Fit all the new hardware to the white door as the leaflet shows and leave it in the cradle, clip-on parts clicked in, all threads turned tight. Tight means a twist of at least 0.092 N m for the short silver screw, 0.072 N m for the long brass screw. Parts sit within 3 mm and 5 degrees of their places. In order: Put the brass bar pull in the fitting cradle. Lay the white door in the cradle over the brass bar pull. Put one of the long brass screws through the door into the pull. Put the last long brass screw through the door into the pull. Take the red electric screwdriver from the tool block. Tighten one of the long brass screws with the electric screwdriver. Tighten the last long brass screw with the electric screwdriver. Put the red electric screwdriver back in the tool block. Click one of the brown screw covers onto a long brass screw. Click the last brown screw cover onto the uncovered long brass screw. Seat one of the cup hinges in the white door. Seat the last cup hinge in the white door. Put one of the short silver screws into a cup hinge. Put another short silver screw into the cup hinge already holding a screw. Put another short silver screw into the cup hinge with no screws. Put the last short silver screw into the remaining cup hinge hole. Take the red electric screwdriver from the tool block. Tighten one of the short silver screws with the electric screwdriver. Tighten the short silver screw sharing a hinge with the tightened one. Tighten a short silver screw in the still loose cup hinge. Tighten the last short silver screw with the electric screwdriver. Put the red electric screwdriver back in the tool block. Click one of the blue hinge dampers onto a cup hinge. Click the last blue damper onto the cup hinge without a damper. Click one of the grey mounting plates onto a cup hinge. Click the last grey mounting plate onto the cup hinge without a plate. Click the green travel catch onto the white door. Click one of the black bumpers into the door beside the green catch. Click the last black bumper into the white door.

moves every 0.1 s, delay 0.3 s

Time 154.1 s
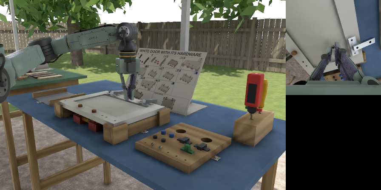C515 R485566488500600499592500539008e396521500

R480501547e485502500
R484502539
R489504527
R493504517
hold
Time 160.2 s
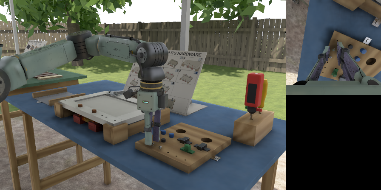C515 R508582417500600500539500592021e445517481

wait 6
R500500499500500500479
hold
R500500500
hold
hold
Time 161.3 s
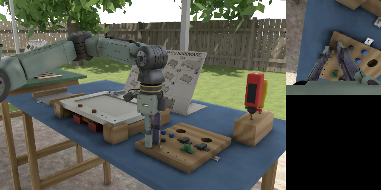C515 R508583417500600500539500592019e444516481

hold
hold
hold
R500497500
R500491500
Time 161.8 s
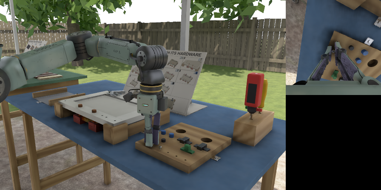C515 R508583417500600500539500592008e444516481

R500484501
R500477502
R499472510
R497471524
R495476538e475490513
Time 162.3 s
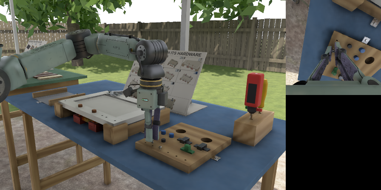C515 R508574417500600500539500592008e443514481

R494487547
R493495551
R493497553
R494497551e473502513
R494497552e474500511
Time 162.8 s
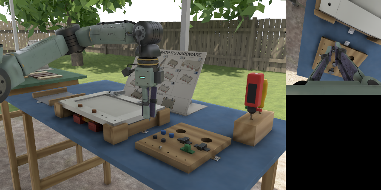C515 R505566438500600499539500592008e430512488

R493497551e477502509
R493497552e478505509
R493497552e480504507
R494497551e483501505
R494497550
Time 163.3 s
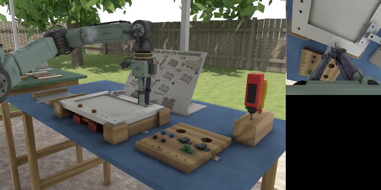C515 R501564466500600499539501592008e416514495

R494498547
R495504537
R497512522501499500500
R499513510
R500507503
